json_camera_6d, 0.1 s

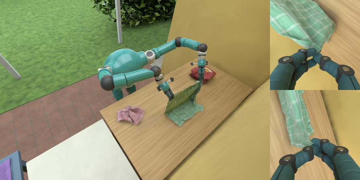R 251 57 895, 53 74 41, 29 30 -91, 0, tips 0 1 143, 12 1 147, -12 3 147. L 539 -98 1036, 5 98 17, 42 -17 89, 0, tips 0 6 145, 12 -5 147, -12 -3 146. Base. Camera 1763, 2 -65 -76
{"right": {"position": [0.251, 0.057, 0.895], "rotation": [0.800, -0.598, 0.057, 0.287, 0.298, -0.910], "gripper": 0.000, "thumb": [0.000, 0.001, 0.143], "index": [0.012, 0.001, 0.147], "middle": [-0.012, 0.003, 0.147]}, "left": {"position": [0.539, -0.098, 1.036], "rotation": [-0.907, -0.031, 0.421, 0.419, -0.173, 0.891], "gripper": 0.000, "thumb": [0.000, 0.006, 0.145], "index": [0.012, -0.005, 0.147], "middle": [-0.012, -0.003, 0.146]}, "base": [0.000, 0.000, 0.000]}

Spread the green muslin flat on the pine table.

{"right": {"position": [0.239, 0.057, 0.920], "rotation": [0.808, -0.585, 0.063, 0.311, 0.333, -0.890], "gripper": 0.000, "thumb": [0.000, 0.016, 0.135], "index": [0.012, -0.015, 0.138], "middle": [-0.012, -0.013, 0.138]}, "left": {"position": [0.528, -0.098, 1.061], "rotation": [-0.893, -0.088, 0.441, 0.450, -0.176, 0.876], "gripper": 0.000, "thumb": [0.000, -0.010, 0.136], "index": [0.012, 0.009, 0.140], "middle": [-0.012, 0.008, 0.140]}, "base": [0.000, 0.000, 0.000]}
